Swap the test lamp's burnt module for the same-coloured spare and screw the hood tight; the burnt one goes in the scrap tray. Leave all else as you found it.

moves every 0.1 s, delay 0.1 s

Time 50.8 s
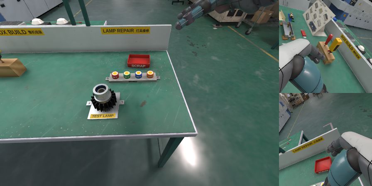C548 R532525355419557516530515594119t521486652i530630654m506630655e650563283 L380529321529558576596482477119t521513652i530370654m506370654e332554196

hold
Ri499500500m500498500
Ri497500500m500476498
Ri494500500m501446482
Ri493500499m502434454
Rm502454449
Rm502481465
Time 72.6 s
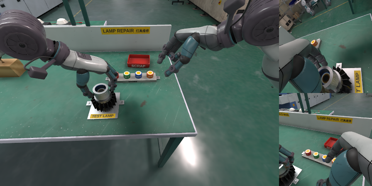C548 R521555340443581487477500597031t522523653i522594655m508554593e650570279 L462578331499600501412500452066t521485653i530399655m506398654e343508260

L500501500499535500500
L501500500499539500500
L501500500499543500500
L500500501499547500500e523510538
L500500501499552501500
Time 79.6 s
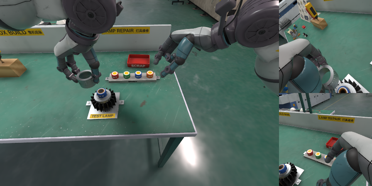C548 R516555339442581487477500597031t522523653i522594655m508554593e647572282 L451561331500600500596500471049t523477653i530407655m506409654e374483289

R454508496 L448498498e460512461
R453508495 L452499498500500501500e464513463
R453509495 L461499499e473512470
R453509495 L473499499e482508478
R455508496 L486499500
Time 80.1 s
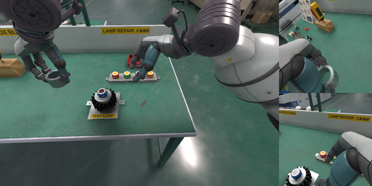C548 R493559337443581486477500597031t522523653i522594655m508554593e628580299 L427560330500600500596499471049t522477653i530407655m506409654e355489270

R459507497500500500500
R469505498
R479504498
R489502499 Lt501473494
hold
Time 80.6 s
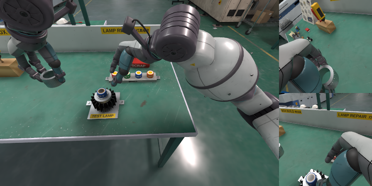C548 R476562335443581486477500597031t522523653i522594655m508554593e610585310 L425560330500600500596500471049t522477653i530407655m506409654e353489267

hold
hold
hold
R495507498
R490515497
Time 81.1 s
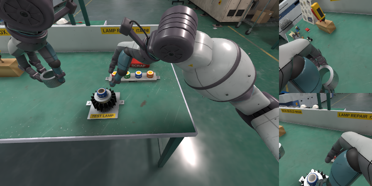C548 R475562335443581486477500597031t522523653i522594655m508554593e608585310 L425560330500600500596500471049t522477653i530407655m506409654e353489267

R486520496
R485521496
R484522496
R484522496
R486519496
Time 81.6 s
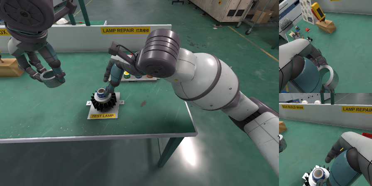C548 R468573333443581486477500597031t522523653i522594655m508554593e604591309 L425560330500600500596500471049t522477653i530407655m506409654e353489267

R488517497t500502500i500498500
R493510499t500505500i500495500
Rt500508500i501492500
R500500500t500510500i501490500
Rt500501500i500498500
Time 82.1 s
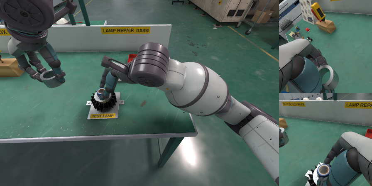C548 R463579332443581486477500597022t522529653i522588655m508554592e601595308 L425560330500600500596500471049t522477653i530407655m506409654e353489267

Rt500503499i500496499m500500498
Rt500506498i501494498m500499496
Rt500509498i501491498m500500496
Rm500500496
Rm500500496
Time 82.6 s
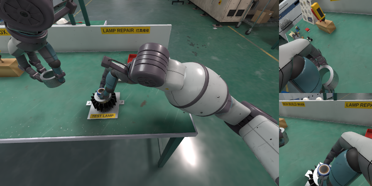C548 R463579332443581486477500597017t522532653i523583654m509554588e601595308 L425560330500600500596500471049t522477653i530407655m506409654e353489267

Rt501508499m500500496
R500499500m500500496
R500494500m500500496
R500488500
R500481500m500500497
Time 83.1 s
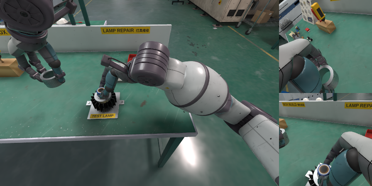C548 R463577332443581486477500597017t522532653i523583654m509554582e601595308 L425560330500600500596500471049t522477653i530407655m506409654e353489267

R501477502
R506476512m500501498
R512480524500501500500
R518489536500503500500
R521498543500503500500e515495494
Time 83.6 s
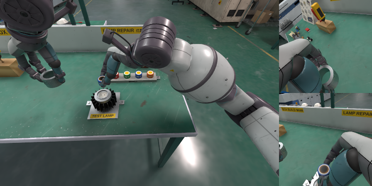C548 R467567339442581487478500597017t522532653i523583654m509555579e601588313 L425560330500600500596500471049t522477653i530407655m506409654e353489267

R523503547500503500500
R523504547500503500500
R523504547500503500500
R523504547501503500500
R524504547501504500500
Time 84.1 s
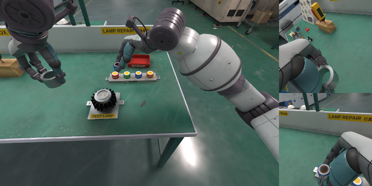C548 R478568364442581489482501598017t522532653i523583654m509555579e608585311 L425561330500600500596500471049t522477653i530407655m506409654e353490268

R524503547501504501500
R523503546500504501500
R523504546500504500500e501497501
R523505547e499498502
R522506545501503500500
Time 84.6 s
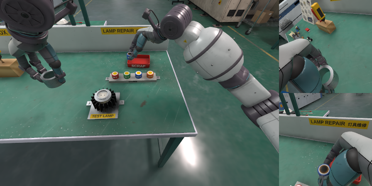C548 R490570388441581493488501599017t522532653i523583654m509555579e612582310 L425560330500600500596500471049t522477653i530407655m506409654e353490268

R520511541501504500500
R517515535
R513517527501503500500
R510515520
R505510510
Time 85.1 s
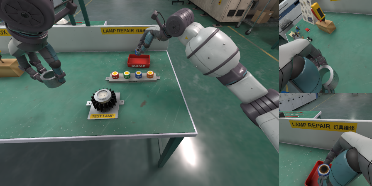C548 R499576407441581495493500600017t522532653i523583654m509555579e611582311 L425560330500600500596500471049t522477653i530407655m506409654e353490267

Lt501474494
hold
R500500500
R500502500
R500509500
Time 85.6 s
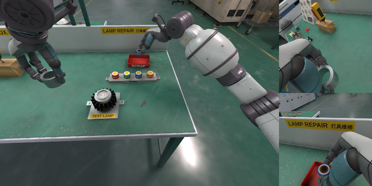C548 R500578409441581496493500600017t522532653i523583654m509555579e611582311 L425560330500600500596500471049t521477653i530407655m506409654e353490268

R500517500
R500522501
R500522501
R500517500
R500512499t501506499i501495499
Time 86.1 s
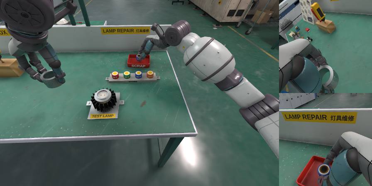C548 R500587409441581496493500600017t522532653i523583654m509555579e611586308 L425560330500600500596500471049t521477653i530407655m506409654e353490267

R500506500t500502500i500498500
Rt500499500i500501500
hold
Rt500499500i500501500 L500500500
Rt500499500i500501500
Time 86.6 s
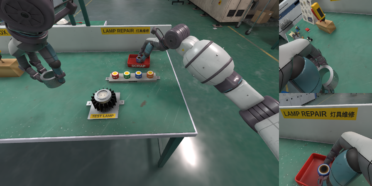C548 R500590409441581496493500600019t522530653i523585654m509555579e611587307 L425560330500600500596500471049t521477653i530407655m506409654e353490268

Rt500497500i500503500
hold
Rt500497500m500499504
Ri499502500m500499508
Rm500498509
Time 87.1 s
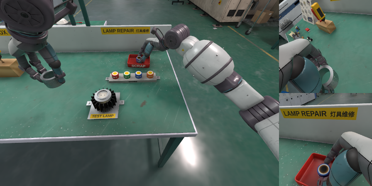C548 R500590409441581496493500600024t522527653i523588654m509554581e611587307 L425560330500600500596500471049t521477653i530407655m506409654e353490268

R501498500m500500508
R503490500m500501506
R506481500t500498500i500502500m500500503
R508474498t500496500i500505500m500500502 Lt503473494m501508499
R509473494t500496500
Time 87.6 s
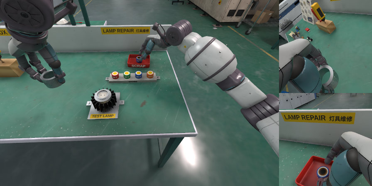C548 R502585409441581496494500600026t521526653i522590654m509554592e612585308 L425560330500600500596500471049t521477653i530407655m506409654e353490267

R509477483500498500500i499502500e511494497
R509483471499495500500e516497491
R510490461499493500500 Lt503475495i499518496
R511491456500492500500
R511495453500492500500
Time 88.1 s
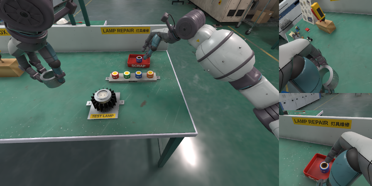C548 R507575396441581493487500599031t521523653i521594654m509554593e620582305 L425560330500600500596500471049t521477653i530407655m506409655e353490267

R510496456499493500500
R507497465499494500500
R505498475499495500500 Lt502476495i499517496m500507498
R502499487
R501500496
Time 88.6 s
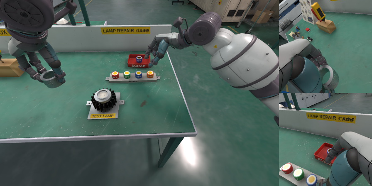C548 R511573377443581487477499597031t521523653i522593654m509554593e631580296 L425560330500600500596500471049t522477653i530407655m506409655e353490267

hold
R500500500 Lt502474494i499518496
R499501500
R495507498
R490514497
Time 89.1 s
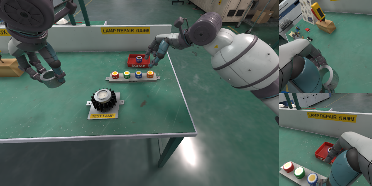C548 R511573377443581486477500597031t521523653i522593654m509554593e632580295 L425560330500600500596500471049t522477653i530407654m505409655e353490267

R487518496
R485519496
R485521496
R485521496
R487519497
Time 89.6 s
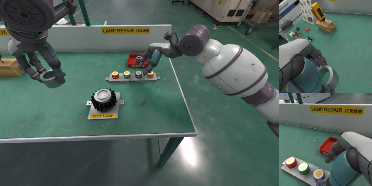C548 R504583375443581486477500597031t521523653i522593654m509554593e629585295 L425560330500600500596500471049t522477653i530407654m505409655e353490267

R488515497t500502500i500499500
R493509498t500506500i501496500
Rt500509500i501492500
Rt500511500i501490500
Rt500499500i499500500
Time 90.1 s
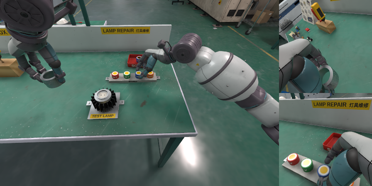C548 R500588374443581486477500597021t522530653i522588654m509554593e626589294 L425560330500600500596500471049t522477653i530407654m505409655e353490267

Rt500503499i500498499m500500499
Rt501506499i501494499m500500496
Rt500510499i501491499
Rt500508499m500500496
Rt500509498i501492499m500500496
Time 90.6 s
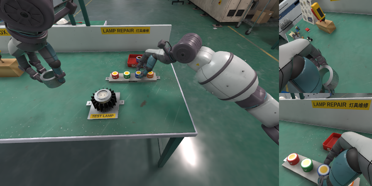C548 R500588374443581486477500597016t522533653i523584654m509554589e626589294 L425560330500600500596500471049t522477653i530407654m505409655e353490267

Rm500500496 Lt501474495
Rt501509498i501491498m500500496
R500495500m500500496
R500489500
R500480500m500500496
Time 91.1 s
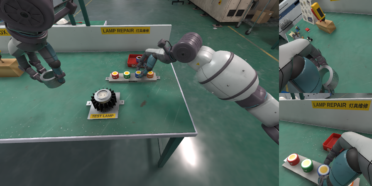C548 R500587374443581486477500597016t521533653i523584655m509554583e626588295 L425560330500600500596500471049t521477653i530407654m505409655e353490267

R499474500
R497465497
R493462492m500502499
R483469481
R472482469e484502512
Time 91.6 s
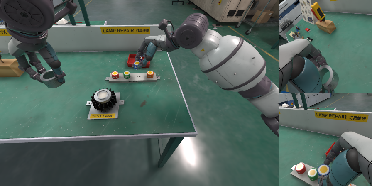C548 R498571372443581487477500597016t521533653i523584655m509555579e625583300 L425560330500600500596500471049t521477653i530407654m505409655e353489267

R466492462
R465496460 Lt502475495i500517497
R465498460
R465499459
R465498460
